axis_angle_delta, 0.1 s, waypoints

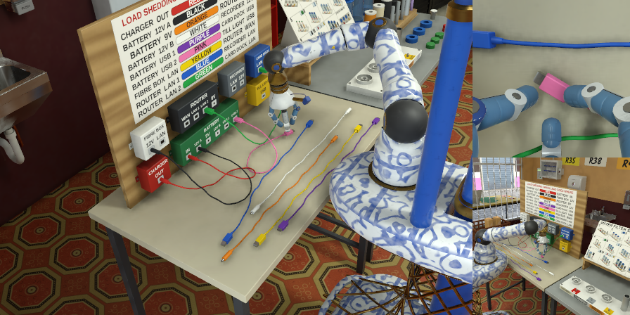R 499 -118 37, -6 -14 -99, 36 92 -16, 27, tips 0 -21 146, 18 10 146, -18 11 146. Base. Camera -273 1089 975, 52 -61 -60, -80 -60 -8

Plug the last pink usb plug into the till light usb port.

position: -0.2 0.3 -0.2; gripper: 1.7; thumb: 0.0 0.6 -0.2; index: -0.8 -0.4 -0.3; middle: 0.8 -0.5 -0.3
base: 0.0 0.0 0.0
